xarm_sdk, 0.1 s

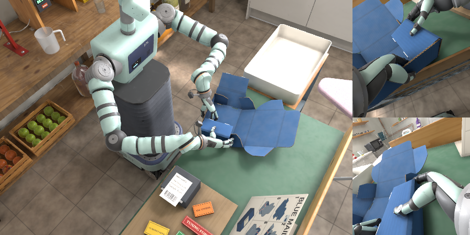R 634 -93 66, -12 89 -45, 98 3 -21, 80, tips 18 -4 104, 19 87 104, 4 90 106. L 502 -44 29, -22 -37 -90, -95 -12 28, 29, tips 16 -46 99, 18 -89 104, 2 -87 102. Base. Camera 927 -723 1175, -38 43 -82, 81 59 -6
right.set_servo_cartesian([633.7, -92.5, 65.7, -155.1, -60.6, 69.7])
right.set_gripper_position(849)
right.move_thumb(17.7, -4.4, 103.8)
right.move_index(18.5, 87.3, 104.5)
right.move_middle(3.6, 90.1, 105.5)
left.set_servo_cartesian([502.1, -44.1, 29.2, 162.7, -19.1, -77.3])
left.set_gripper_position(306)
left.move_thumb(16.1, -46.3, 98.6)
left.move_index(17.9, -89.0, 104.3)
left.move_middle(2.3, -86.9, 102.4)
base.move(0.0, 0.0, 0.0)

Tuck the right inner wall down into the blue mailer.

right.set_servo_cartesian([631.2, -92.7, 60.1, -157.6, -60.5, 72.8])
right.set_gripper_position(687)
right.move_thumb(-5.9, -1.4, 100.3)
right.move_index(19.1, 73.5, 107.3)
right.move_middle(3.6, 90.2, 104.5)
left.set_servo_cartesian([504.5, -44.6, 21.3, 161.0, -19.1, -76.9])
left.set_gripper_position(151)
left.move_thumb(17.7, -60.2, 89.1)
left.move_index(17.8, -88.9, 104.5)
left.move_middle(2.7, -92.5, 103.5)
